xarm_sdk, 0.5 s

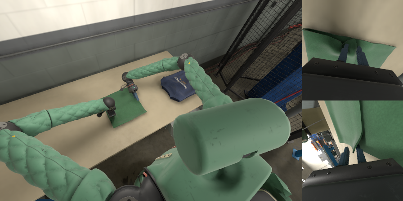R 703 -144 837, -80 -2 -60, 60 1 -80, 22. L 688 110 837, 20 1 -98, 98 2 20, 26. Base. Camera 110 204 1828, 43 -37 -82, -54 -83 9
right.set_servo_cartesian([703.5, -143.9, 837.2, -127.1, 0.0, 91.4])
right.set_gripper_position(169)
left.set_servo_cartesian([688.3, 110.2, 836.9, 168.2, -0.2, 91.0])
left.set_gripper_position(204)
base.move(0.0, 0.0, 0.0)

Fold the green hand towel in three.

right.set_servo_cartesian([733.3, -145.4, 842.6, -130.1, -0.3, 90.9])
right.set_gripper_position(200)
left.set_servo_cartesian([691.7, 110.6, 857.6, 169.7, 0.4, 91.1])
left.set_gripper_position(227)
